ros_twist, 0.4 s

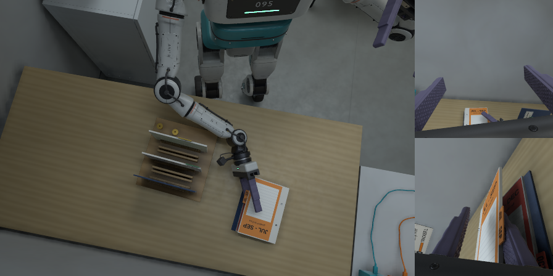R 716 -35 67, 97 17 -17, -12 -29 -95, 45. L 383 263 518, 87 -48 -7, -43 -83 37, 128. Base. Camera 646 -198 1106, -19 1 -98, 8 100 0

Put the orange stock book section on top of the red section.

right_twist: {linear: {x: 0.001, y: 0.000, z: 0.000}, angular: {x: 0.00, y: 0.00, z: 0.00}}
right_gripper: {position: 0.075}
left_twist: {linear: {x: 0.000, y: 0.000, z: 0.000}, angular: {x: 0.00, y: 0.00, z: 0.00}}
left_gripper: {position: 0.128}
cmd_vel: {linear: {x: 0.000, y: 0.000}, angular: {z: 0.000}}
